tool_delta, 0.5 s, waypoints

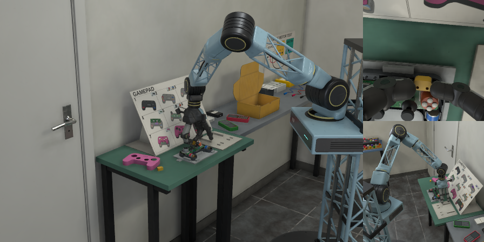R 59 844 2059, -1 100 -2, 62 3 79, 17, tips 0 -22 158, 30 105 171, 0 19 159, -30 108 170. Camera 1683, 0 34 94, 100 -1 0

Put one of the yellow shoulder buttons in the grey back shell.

R501501504500500500485t500503499m500497499r500500500
